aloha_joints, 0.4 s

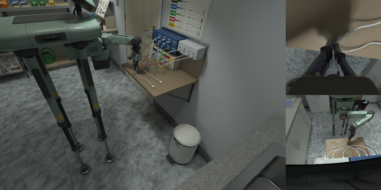R joints -80 96 79 136 -102 -93 -66, 547 66 850, 1 0 -100, 17 -99 0, 3. Torso joints 604. Base. Camera -9 -960 1495, 41 66 -63, 86 -51 2
[-1.405, 1.670, 1.371, 2.376, -1.777, -1.631, -1.157, 0.02, 0.604, 0.000, 0.000, 0.000]

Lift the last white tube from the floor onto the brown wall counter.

[-1.421, 1.639, 1.437, 2.381, -1.716, -1.618, -1.137, 0.00, 0.604, 0.000, 0.000, 0.000]
